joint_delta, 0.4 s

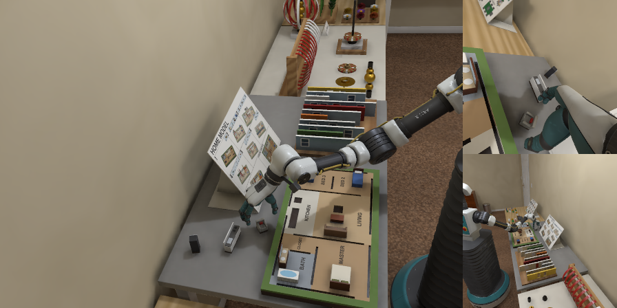R joints 41 32 61 19 -66 10, 591 -545 69, 0 0 -100, 91 -42 0, 81, tips 15 -1 124, 24 95 125, 7 95 125, -10 40 66, -21 39 59. Torso joints 331. Base. Camera 1214 133 1078, -49 -61 -62, -71 69 -12

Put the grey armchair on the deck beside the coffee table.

R497486443503559474480t500511500i500489500m500490500r500500500l500500500 B500500500
